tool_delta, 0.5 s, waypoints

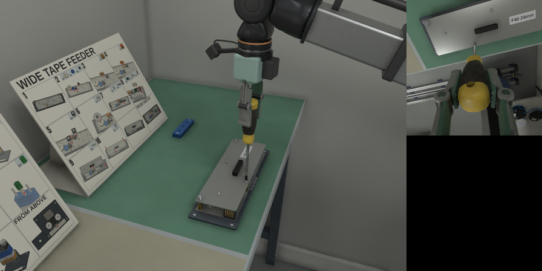R 97 353 699, 0 100 0, 54 0 84, 32. Base. Camera 561, 0 50 87, 100 0 0

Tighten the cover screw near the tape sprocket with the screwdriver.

R520459475500500471468 B500500500
